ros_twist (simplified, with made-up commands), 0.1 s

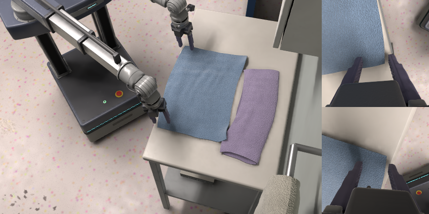R 785 57 834, 9 10 -99, -60 -79 -13, 46. L 528 338 834, 11 8 -99, -86 -50 -13, 46. Camera 1419 -190 2105, -47 19 -86, 51 86 -9

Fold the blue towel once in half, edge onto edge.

right_twist: {linear: {x: -0.021, y: -0.023, z: 0.001}, angular: {x: -0.10, y: 0.07, z: 0.00}}
right_gripper: {position: 0.046}
left_twist: {linear: {x: -0.020, y: -0.019, z: -0.001}, angular: {x: -0.08, y: 0.13, z: 0.00}}
left_gripper: {position: 0.046}
